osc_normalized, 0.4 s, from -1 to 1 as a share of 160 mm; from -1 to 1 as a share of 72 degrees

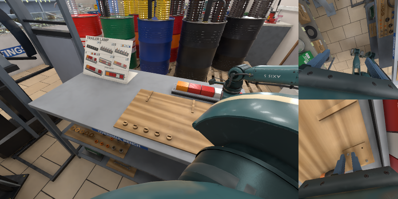R 187 -608 46, 0 -1 -100, 33 -94 1, 20. L 401 360 356, 0 -1 -100, 0 -100 1, 110. Base. Head -40 40. Camera 94 -55 476, 58 -49 -65, -64 -77 0

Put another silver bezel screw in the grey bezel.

[0.003, 0.000, -0.017, 0.000, 0.000, 0.000, 0.64, 0.000, 0.000, 0.000, 0.000, 0.000, 0.000, -1.00, 0.000, 0.000, 0.000, 0.000, 0.000]
